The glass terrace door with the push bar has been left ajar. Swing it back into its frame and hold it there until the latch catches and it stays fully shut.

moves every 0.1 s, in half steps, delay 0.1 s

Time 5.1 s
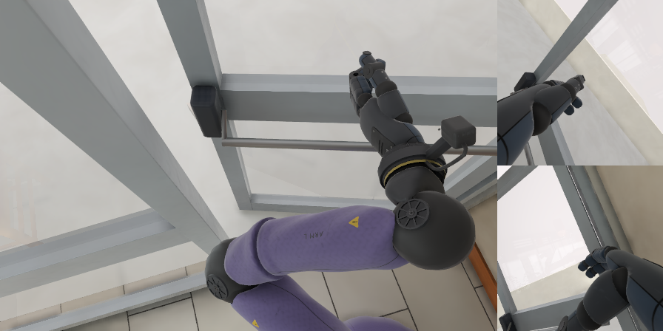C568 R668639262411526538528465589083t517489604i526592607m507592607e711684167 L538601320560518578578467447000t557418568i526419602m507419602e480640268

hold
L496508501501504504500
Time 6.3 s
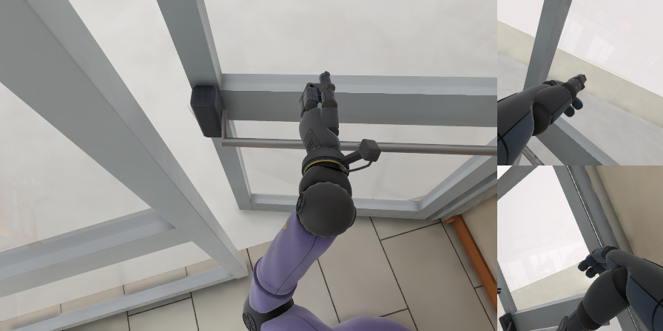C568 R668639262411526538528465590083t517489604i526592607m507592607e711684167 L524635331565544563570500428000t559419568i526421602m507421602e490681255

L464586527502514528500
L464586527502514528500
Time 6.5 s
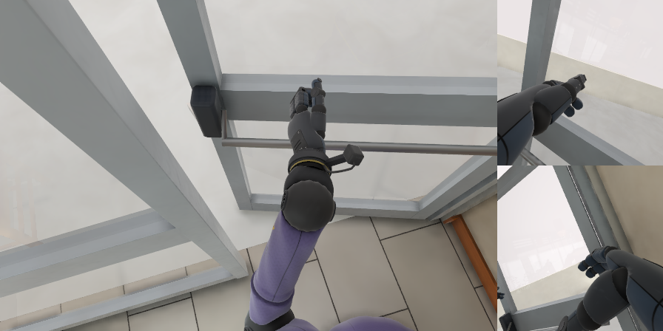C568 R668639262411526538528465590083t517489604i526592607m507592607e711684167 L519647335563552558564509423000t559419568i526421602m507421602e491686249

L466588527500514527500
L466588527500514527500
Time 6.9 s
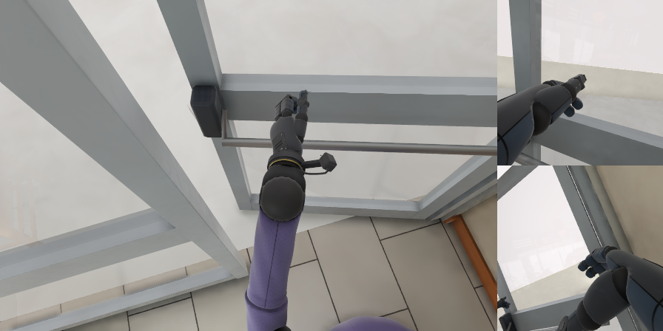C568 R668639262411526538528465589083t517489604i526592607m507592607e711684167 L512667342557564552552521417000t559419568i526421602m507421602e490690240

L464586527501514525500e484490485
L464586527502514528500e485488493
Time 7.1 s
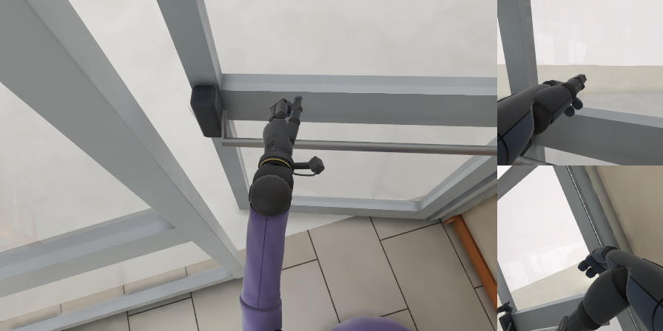C568 R668639262411526538528465590083t517489604i526592607m507592607e711684167 L508677345554569549544526414000t559419568i526421602m507421602e489689238

L466586527502516528500
L466586527501516530500
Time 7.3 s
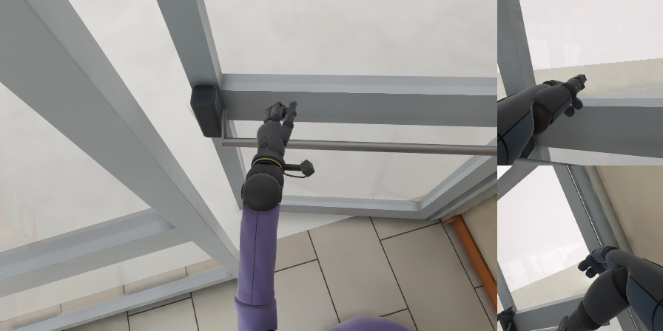C568 R668639262411526538528465589083t517489604i526592607m507592607e711684167 L504686348549574546537531412000t559419568i526421602m507421602e487688237

L464584527501516530500
L467582525501516530500
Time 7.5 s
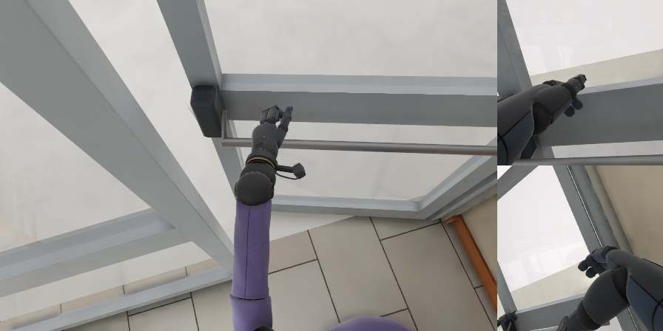C568 R668639262411526538528465589083t517489604i526592607m507592607e711684167 L500696351543579544528534410000t559419568i526421602m507421602e485686238

L469574524501516532500
L475560521501516530500
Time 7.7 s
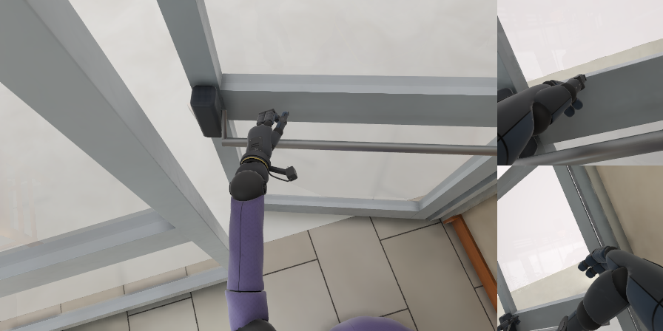C568 R668639263411526538528465589083t517489604i526592607m507592607e711684167 L496705354537583541518537409000t559419568i526421602m507421602e484683240

L480544517502516528500
L487542502498512518500
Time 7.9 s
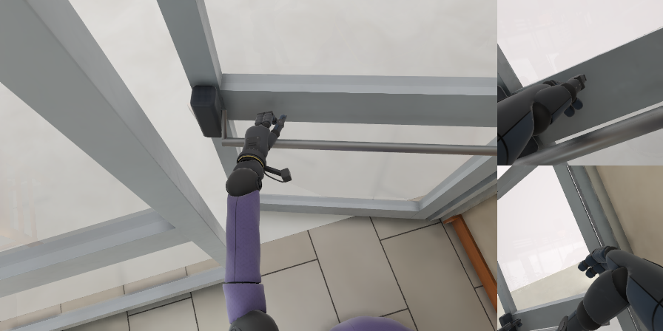C568 R668639263411526538528465589083t517489604i526592607m507592607e711684167 L493712357531587540509539408000t559419568i526421602m507421602e484681244

L493546487493506508500
L498550479
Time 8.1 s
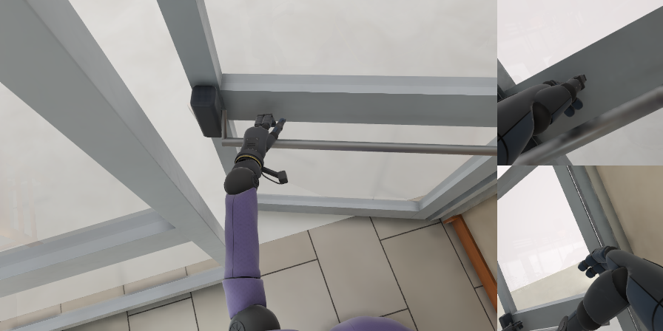C568 R668639263411526538528465590083t517489604i526592607m507592607e711684167 L492715357527588538504539408000t559419568i526421602m507421602e484681246

L499544475
L499540477
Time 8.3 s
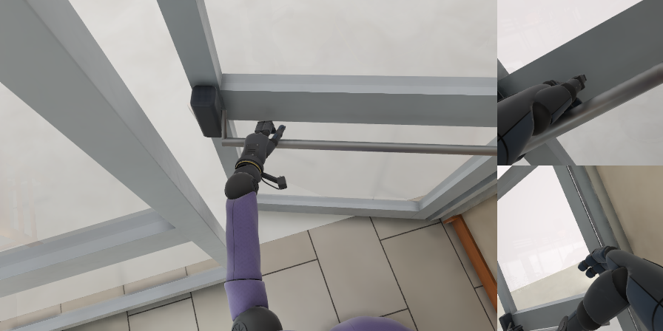C568 R668639263411526538528465589083t517489604i526592607m507592607e711684167 L492722355527589536502537407000t559419568i526421602m507421602e485682245

L501536484
L500534492
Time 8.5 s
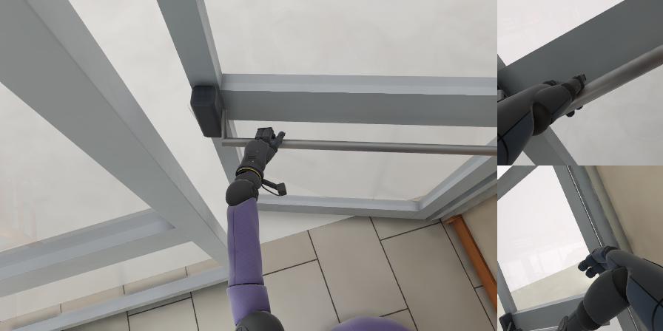C568 R668639262411526538528465589083t517489604i526592607m507592607e711684167 L491726353527589537503537407000t559418566i526421602m507421602e486684244

L502540492
L500538492t500502503
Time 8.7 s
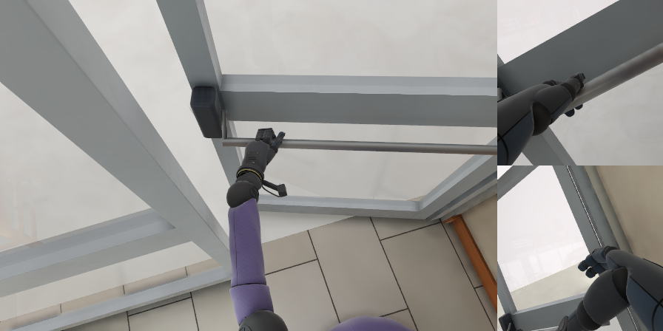C568 R669639262411526538528465589083t517489604i526592607m507592607e711684167 L492728353527589537503538408000t559417565i526421602m507421602e487685244

L500532492t500503503
L499526491t499503504m500501500
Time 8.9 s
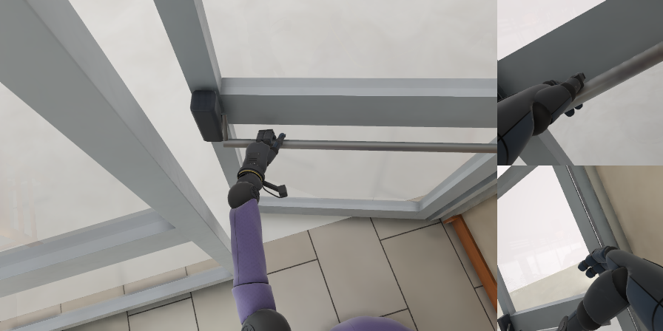C568 R669639262411526538528465589083t517489604i526592607m507592607e711684167 L492729353527589537503538408000t560417565i526421602m507421602e489686245

L498522493
hold
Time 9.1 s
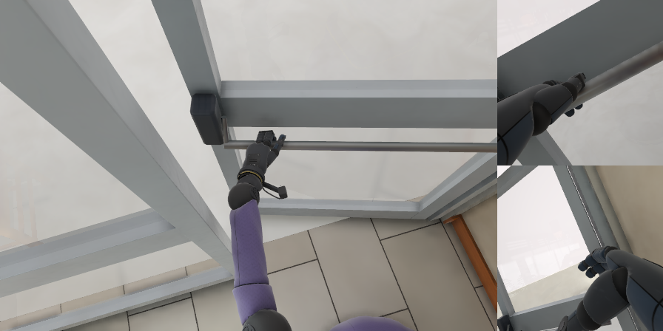C568 R669639262411526538528465589083t517489604i526592607m507592607e711684167 L492730353527589538503538408000t560418565i526421602m507421602e489687245

Lt498502505m500501500
hold
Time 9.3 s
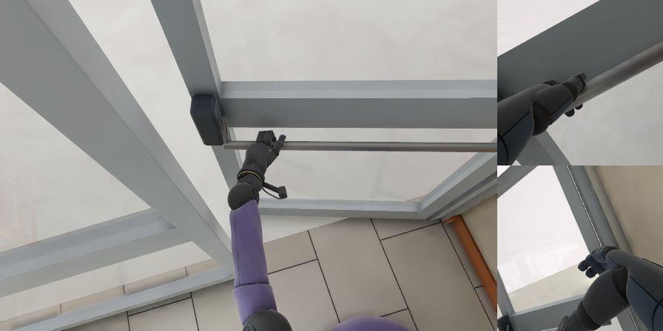C568 R669639262411526538528465589083t517489604i526592607m507592607e711684168 L492730353527589538503538408000t560419566i526421602m507421602e489687245

L502524494496498501500t497502506m500502500
L508530494495492503500t496502506
L510530482493492502500
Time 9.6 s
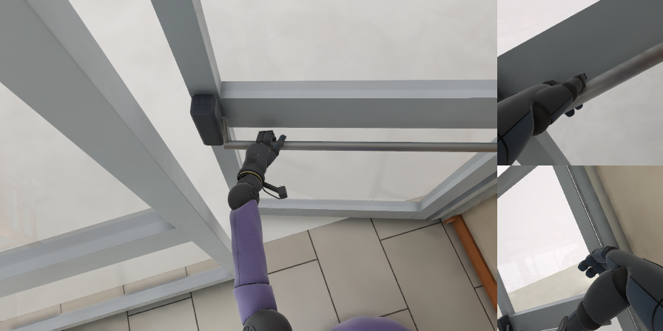C568 R669639262411526538528465589083t517489604i526592607m507592607e711684168 L492730353527588538504539408000t561419566i526421602m507421602e489687245

L509530463493494502500t496502506
L510532447493494502500
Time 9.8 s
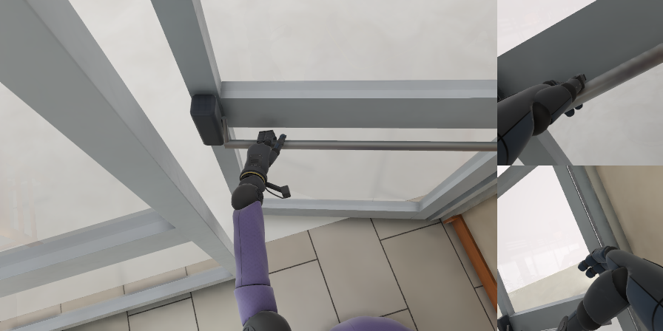C568 R669639262411526538528465589083t517489604i526592607m507592607e711684168 L492730353526588539507539408000t559418567i526421602m507421602e489687243

L514534435491494501500
L516536423491492501500t498503505
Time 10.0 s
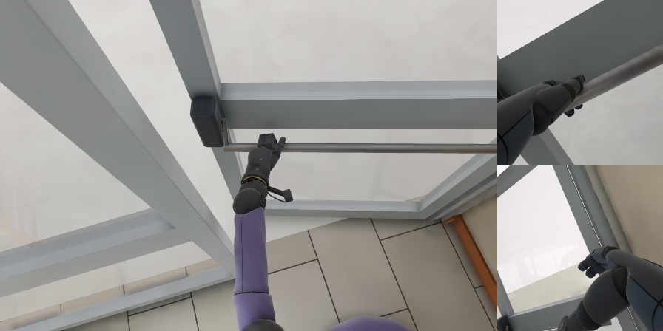C568 R669639262411526538528465589083t517489604i526592607m507592607e711684168 L493729349525588540509539408000t557417567i526421602m507421602e487687239

L518538415491490503500
L520538410491488503500t499504505
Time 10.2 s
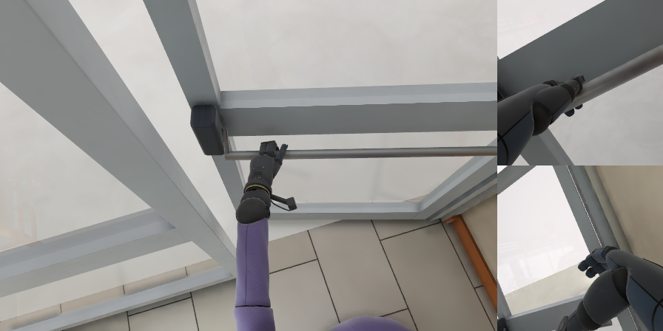C568 R669639262411526538528465589083t517489604i526592607m507592607e711684168 L494729343525588540512538408000t556417568i526420602m507420602e487690232

L523536407491488501500m500503501
L525536407489488501500t501505505
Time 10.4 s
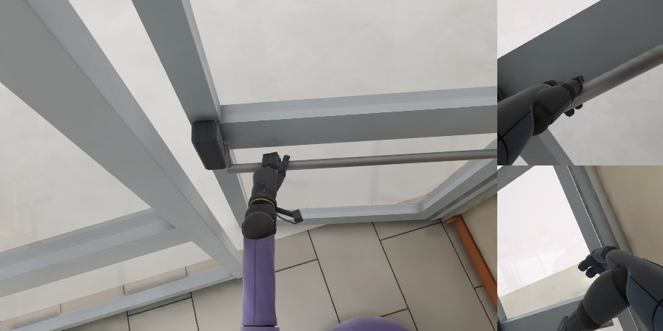C568 R668639262411526538528465589083t517489604i526592607m507592607e711684168 L496730335522589540515537408000t555417567i526420602m507420602e491694223

L526534410489488501500t503506505m500504501
L527532412489488501500
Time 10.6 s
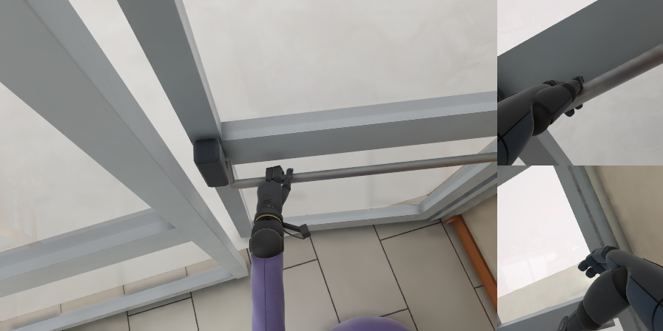C568 R669639262411526538528465589083t517489604i526592607m507592607e711684168 L499730326521589540520536409000t555417568i526421602m507421602e495697214

L527530412489488501500t503506505e552512420
L527530418489490501500e536500425
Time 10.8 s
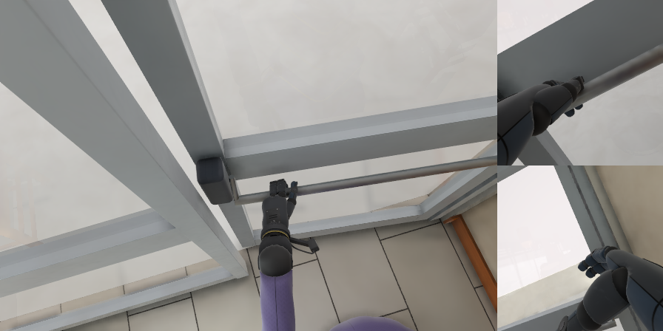C568 R669639262411526538528465589083t517489604i526592607m507592607e711684168 L501730318519590540524536410000t555418568i526421602m507421602e501700205

L527528427490490499500e523490434
L526528437490490499500t503505505m500503500e517488445
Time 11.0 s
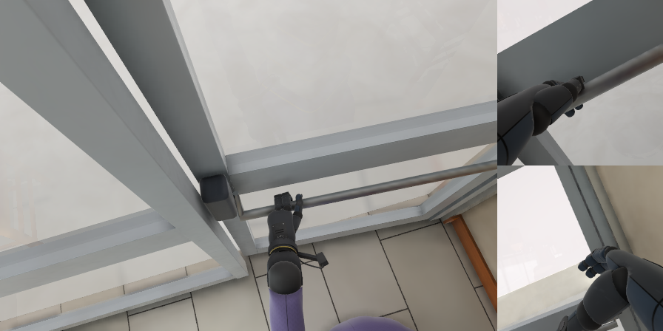C568 R669639262411526538528465589083t517489604i526592607m507592607e711684168 L504730309517590540527535410000t555418568i526422602m507422602e505700197

L520526448489492501500t503505505e514488454
L515524459t503505505e515492467
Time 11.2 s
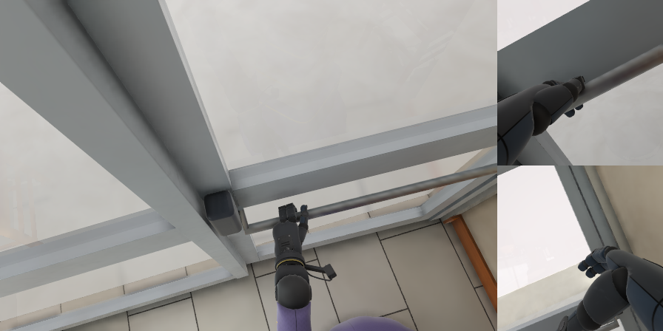C568 R669639262411526538528465589083t517489604i526592607m507592607e711684168 L507730303517590540531534411000t556418568i526422602m507422602e506698191

L511520470492496500500m500502500e516496476
L505520483t503504504
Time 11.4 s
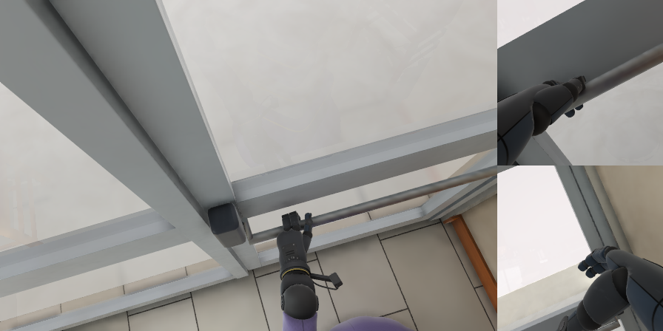C568 R669639262411526538528465589083t517489604i526592607m507592607e711684168 L509730298516591539532533411000t558419568i526422602m507422602e507697187

L502520492
hold
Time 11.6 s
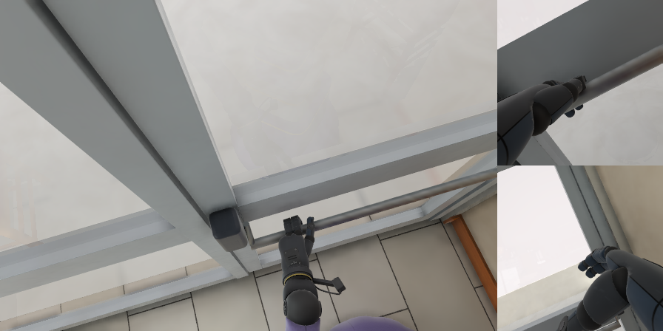C568 R669639262411526538528465589083t517489604i526592607m507592607e711684168 L509730297516590540533533412000t558419568i526422602m507422602e508696185

Lt502504504
hold
L501516490m500501500
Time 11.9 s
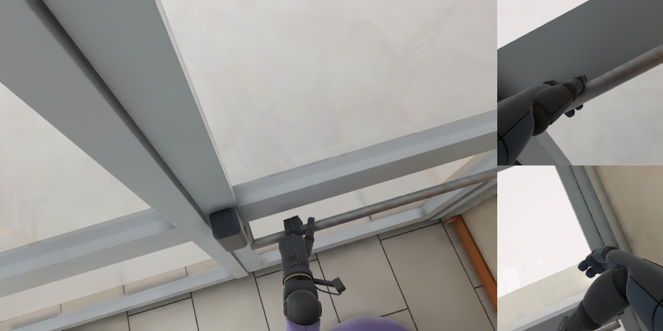C568 R668639262411526538528465589083t517489604i526592607m507592607e711684168 L509730297517590539533532411000t560419568i526422602m507422602e508696185

L504510480
L506502475
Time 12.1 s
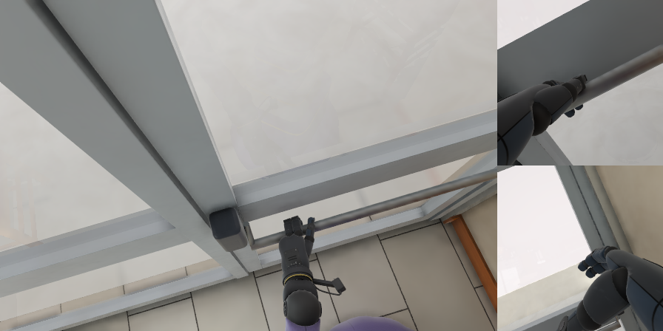C568 R668639262411526538528465589083t517489604i526592607m507592607e711684168 L509730296517591539533532411000t560420568i526422602m507422602e508696184

L507496471
L507488471t501504504
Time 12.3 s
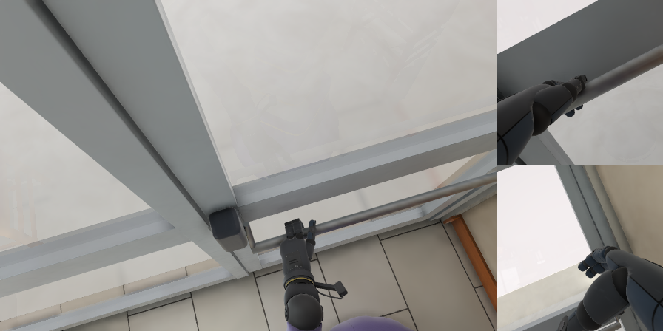C568 R668639262411526538528465589083t517489604i526592607m507592607e711684168 L510728294517591539533532411000t560419568i526422602m507422602e508695182

L506482475
L502478486499500504500t501504504
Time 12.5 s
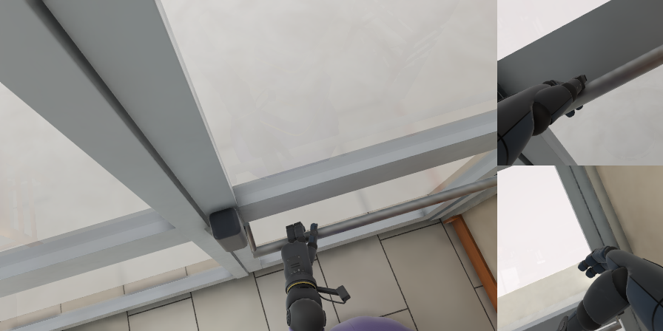C568 R668639262411526538528465589083t517489604i526592607m507592607e711684168 L511726291517591538534531411000t559419568i526422602m507422602e509693179

L497474501m500499500
L493458510511498505500t500500501
